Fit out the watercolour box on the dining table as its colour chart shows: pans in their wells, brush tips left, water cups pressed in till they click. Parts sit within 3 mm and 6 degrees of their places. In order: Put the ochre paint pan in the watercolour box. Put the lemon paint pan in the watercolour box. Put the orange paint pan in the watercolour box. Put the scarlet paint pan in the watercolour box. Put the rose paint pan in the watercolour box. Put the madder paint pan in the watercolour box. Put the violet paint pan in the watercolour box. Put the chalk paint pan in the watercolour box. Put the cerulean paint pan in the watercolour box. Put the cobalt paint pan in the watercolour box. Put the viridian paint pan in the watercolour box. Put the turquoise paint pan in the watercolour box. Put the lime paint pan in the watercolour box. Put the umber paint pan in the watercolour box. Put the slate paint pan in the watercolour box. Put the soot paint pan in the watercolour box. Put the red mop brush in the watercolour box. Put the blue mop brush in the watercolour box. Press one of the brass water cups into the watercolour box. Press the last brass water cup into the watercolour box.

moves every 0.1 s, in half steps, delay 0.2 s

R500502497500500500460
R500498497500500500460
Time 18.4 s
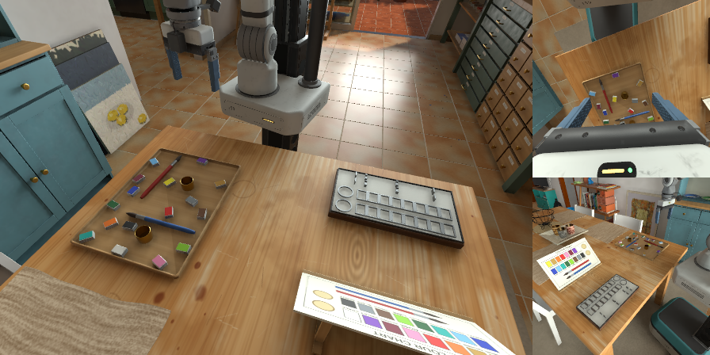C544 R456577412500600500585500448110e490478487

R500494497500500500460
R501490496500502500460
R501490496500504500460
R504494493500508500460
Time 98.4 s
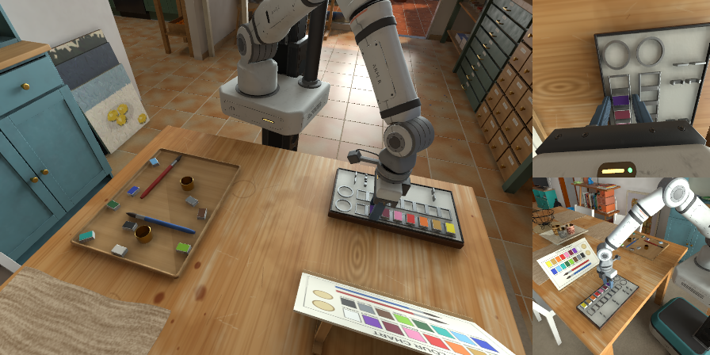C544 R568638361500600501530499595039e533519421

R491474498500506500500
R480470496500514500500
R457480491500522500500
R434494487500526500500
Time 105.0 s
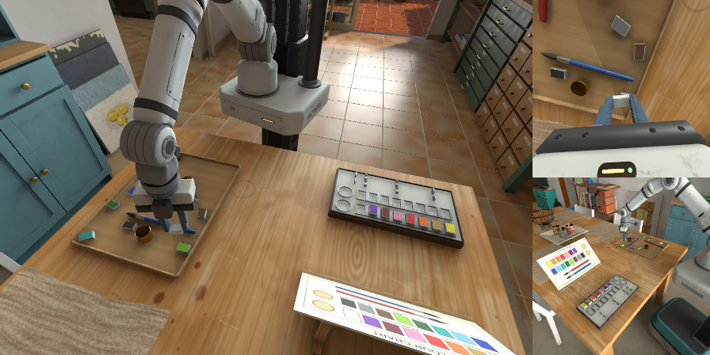C544 R455630343498600497599502512030e475514416

R610504518497470500500
R610504518497470500500
R610504518497470500500
R609502519497470500500
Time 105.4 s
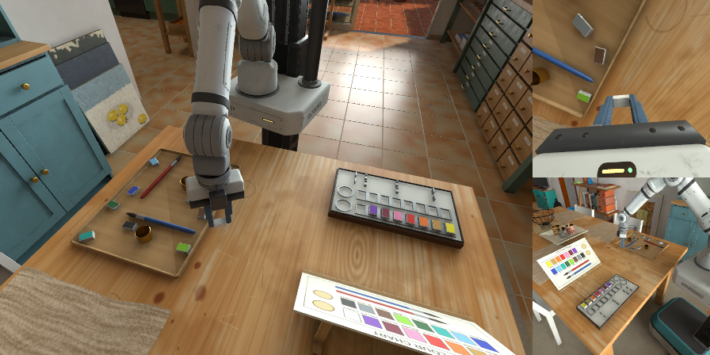C544 R478630347499600494594503535030e487509419

R609502519496468499500
R610502518496468499500
R612504519499470499500
R612504519499470499500
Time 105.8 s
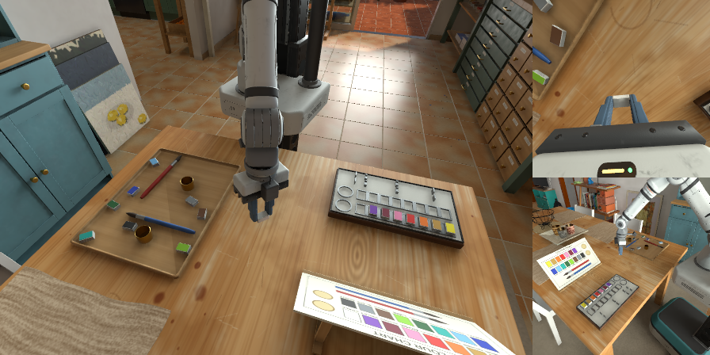C544 R502630352500600491583505556030e499505422

R610504518496470499500
R610502518497470497500
R612502519499468499500
R610504520499470499500
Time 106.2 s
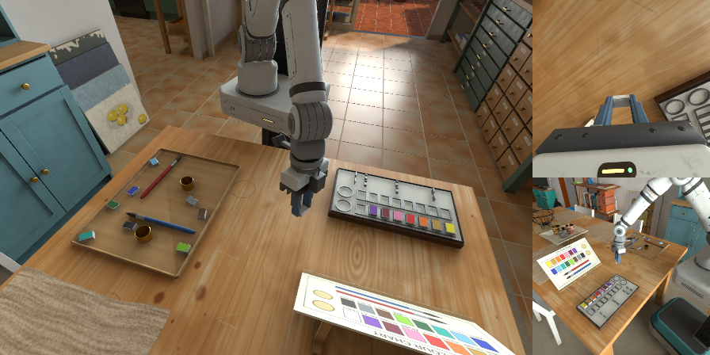C544 R526630356502599489568507573030e510505425

R607504518497470497500
R596504516497470497500
R579508514499470499500
R553516510501472499500
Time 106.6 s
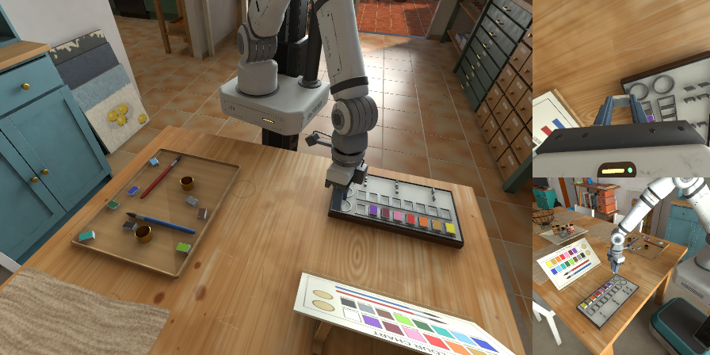C544 R550630361506599488549508587030e521506427

R531522504501476499500
R513520501500486500500
R504514498500494500500
hold
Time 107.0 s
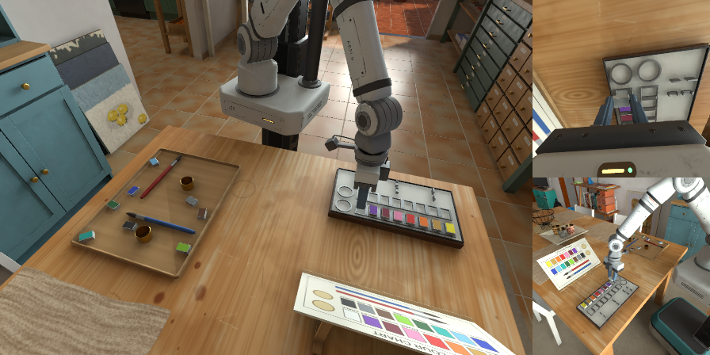C544 R560633363508599489532507594030e525509426

hold
R499504499
hold
hold
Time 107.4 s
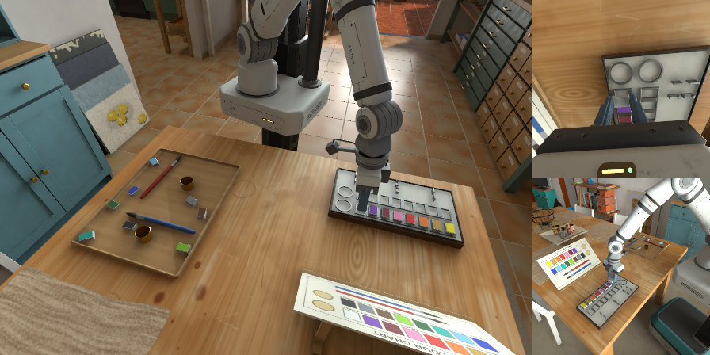C544 R560634363509599489531508595030e526509426

hold
R501512499499500499500
R501520499
R501520499
R500514500
R497510503
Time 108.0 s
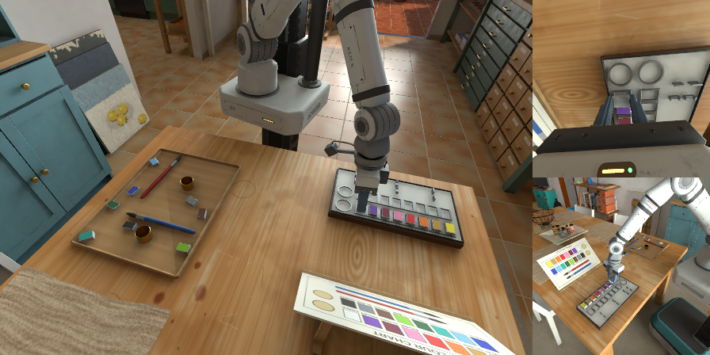C544 R560636363509599489531508595030e526510425

R496506504503500503500
R499506501509500508500
R500508500516500512500
R501508499516500512500
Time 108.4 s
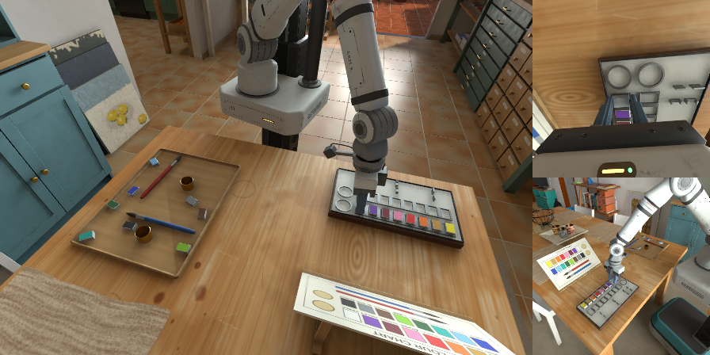C544 R560637364508599490531507595030e527511425

R500508497513500509500
hold
hold
hold
